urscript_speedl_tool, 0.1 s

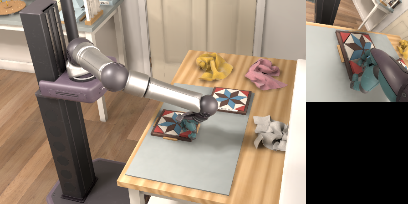R 67 1103 1324, -3 100 -3, -44 1 90, 15, tips 17 26 107, 17 67 108, 7 44 68, -10 41 61, -22 40 55. Base. Camera 1123, -4 57 82, 100 7 0

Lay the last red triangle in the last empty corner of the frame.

speedl(in_tool([-0.002, 0.004, 0.007, 0.00, 0.00, 0.00]), a=5)
rq_move(223)
set_thumb([0.000, 0.000, 0.000])
set_index([0.000, 0.000, 0.000])
set_middle([0.000, 0.000, 0.000])
set_ring([0.000, 0.000, 0.000])
set_little([0.000, 0.000, 0.000])
set_base([0.000, 0.000, 0.00])
